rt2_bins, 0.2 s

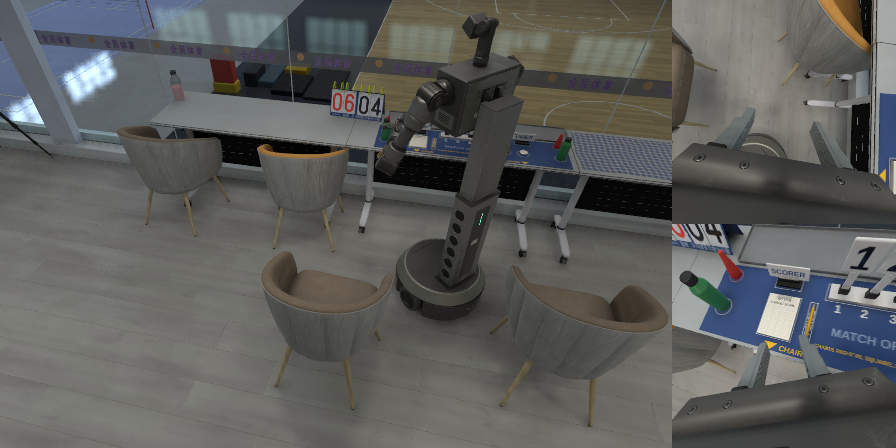R 463 -231 964, 59 -21 -78, -34 -94 0, 42. L 403 202 963, 38 26 -89, 57 -82 0, 78. Base. Camera -1177 1583 2269, 62 -41 -67, -55 -83 0

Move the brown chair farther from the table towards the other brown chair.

0 128 127 128 128 128 128 157 128 127 129 128 128 128 75 126 128 129
